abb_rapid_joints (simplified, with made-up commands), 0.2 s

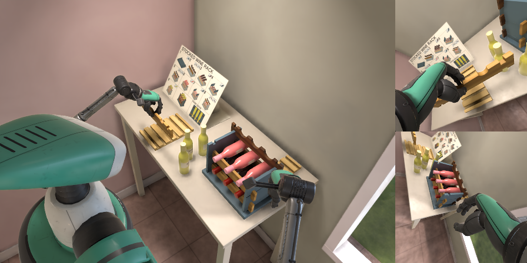R joints 101 69 -81 105 103 -69 -8, 481 -227 332, 1 0 -100, 70 71 1, 27, tips 15 26 125, 24 68 126, 6 67 125, -10 40 66, -22 39 59. L joints -2 54 23 117 54 -81 10, 441 427 201, 4 0 -100, -100 -3 -4, 6, tips 15 -37 123, 23 -58 125, 6 -58 124, -10 -42 57, -21 -38 54. Torso joints 346. Base. Camera 10 -509 1093, 41 58 -70, 82 -57 1
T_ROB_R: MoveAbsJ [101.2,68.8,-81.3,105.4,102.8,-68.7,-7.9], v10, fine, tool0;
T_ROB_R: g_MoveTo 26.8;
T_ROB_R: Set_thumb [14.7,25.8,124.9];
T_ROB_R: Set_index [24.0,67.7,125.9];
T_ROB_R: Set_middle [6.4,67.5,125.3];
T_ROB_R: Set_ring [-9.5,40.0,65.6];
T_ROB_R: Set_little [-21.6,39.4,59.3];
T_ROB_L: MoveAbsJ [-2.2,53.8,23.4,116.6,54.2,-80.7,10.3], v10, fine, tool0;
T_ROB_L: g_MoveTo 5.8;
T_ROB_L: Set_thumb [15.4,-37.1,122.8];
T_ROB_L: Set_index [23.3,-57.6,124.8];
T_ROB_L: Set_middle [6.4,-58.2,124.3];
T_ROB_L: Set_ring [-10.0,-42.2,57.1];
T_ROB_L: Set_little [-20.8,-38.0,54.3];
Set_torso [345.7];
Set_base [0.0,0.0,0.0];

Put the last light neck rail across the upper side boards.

T_ROB_R: MoveAbsJ [101.1,68.9,-81.2,105.5,102.9,-68.5,-7.8], v10, fine, tool0;
T_ROB_R: g_MoveTo 27.1;
T_ROB_R: Set_thumb [14.8,25.4,124.9];
T_ROB_R: Set_middle [6.4,67.9,125.3];
T_ROB_R: Set_ring [-9.5,40.0,65.4];
T_ROB_R: Set_little [-21.4,39.1,59.1];
T_ROB_L: MoveAbsJ [8.2,57.8,13.4,120.5,53.6,-84.3,20.2], v300, fine, tool0;
T_ROB_L: g_MoveTo 0.0;
T_ROB_L: Set_thumb [18.1,-58.0,113.7];
T_ROB_L: Set_index [21.2,-46.6,120.6];
T_ROB_L: Set_middle [5.4,-49.0,119.7];
T_ROB_L: Set_ring [-10.6,-41.8,57.0];
T_ROB_L: Set_little [-20.2,-38.0,54.7];
